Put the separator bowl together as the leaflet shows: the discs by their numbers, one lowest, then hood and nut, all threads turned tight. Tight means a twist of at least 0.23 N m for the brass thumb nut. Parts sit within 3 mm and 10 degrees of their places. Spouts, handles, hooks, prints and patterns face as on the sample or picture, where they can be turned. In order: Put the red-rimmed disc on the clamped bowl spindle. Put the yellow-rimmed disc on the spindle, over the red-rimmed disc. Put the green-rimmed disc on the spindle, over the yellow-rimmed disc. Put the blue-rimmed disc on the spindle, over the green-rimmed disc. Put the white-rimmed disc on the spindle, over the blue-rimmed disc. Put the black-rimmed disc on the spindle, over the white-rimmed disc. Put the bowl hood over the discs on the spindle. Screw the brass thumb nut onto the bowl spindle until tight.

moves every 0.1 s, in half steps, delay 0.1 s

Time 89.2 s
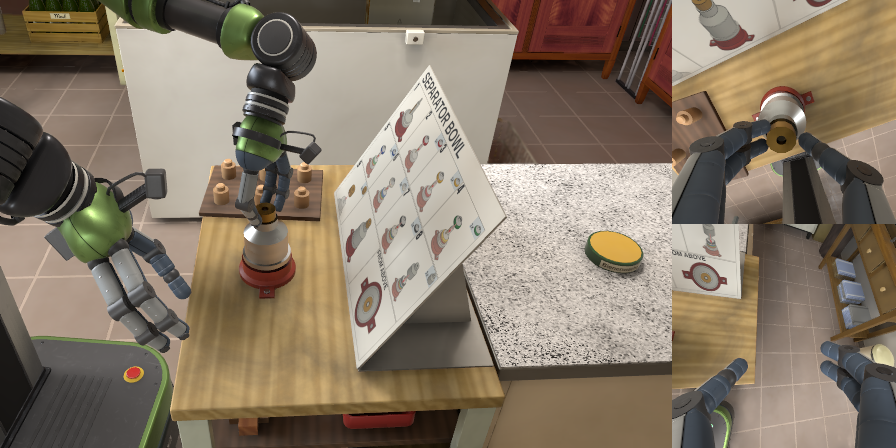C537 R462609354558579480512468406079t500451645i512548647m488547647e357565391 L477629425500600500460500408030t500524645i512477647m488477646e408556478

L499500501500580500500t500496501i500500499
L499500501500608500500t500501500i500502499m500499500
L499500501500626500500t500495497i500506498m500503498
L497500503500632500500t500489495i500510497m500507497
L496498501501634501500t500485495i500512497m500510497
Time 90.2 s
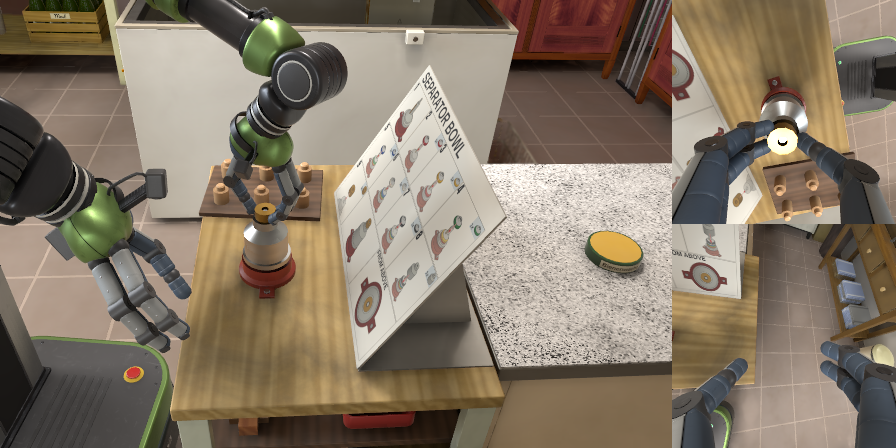C537 R462609354558579480512468406079t500451645i512548647m488547647e357565391 L477630426500600500408500540023t500521644i512481646m488480646e426538461

L499498501501636499500
L499498501501636499500
L499498501501636499500
L500496500501636499500
L500498500501636499500
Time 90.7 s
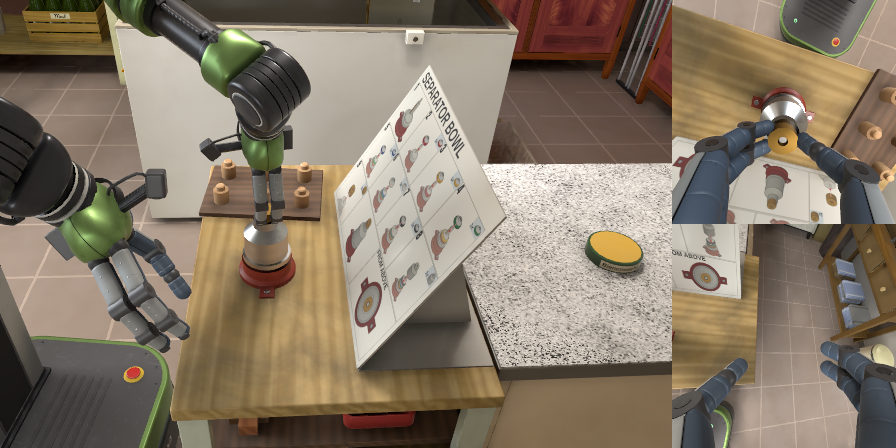C537 R462609354558579480512468406079t500451645i512548647m488547647e356565391 L477630426499600500482500598023t500521644i512481646m488481646e417544459

L500498500500636497500
L500498500500636497500
L499498499500636497500
L499498499500636497500
L499498499499636499500
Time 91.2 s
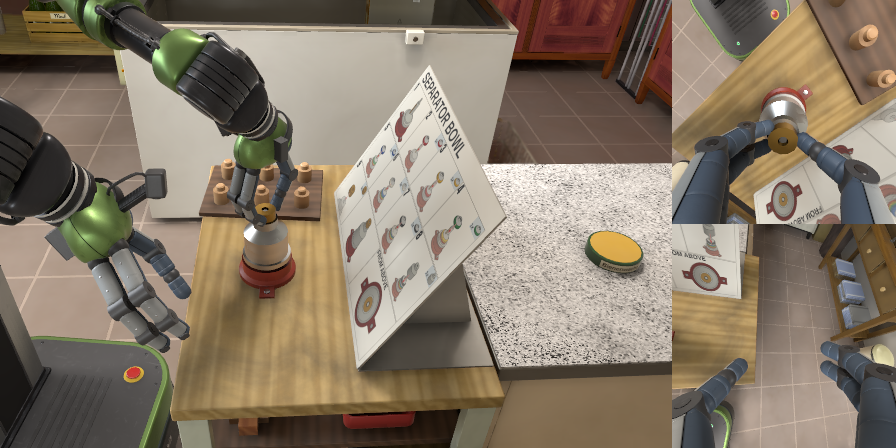C537 R462609354558579480512468406079t500451645i512548647m488547647e357565391 L478630426499600500572500569023t500521644i512481646m488481646e401556469

L499498499499636499500
L499498499497632497500
L499496499497616497500
L499496499497592497500
L499496499497558497500
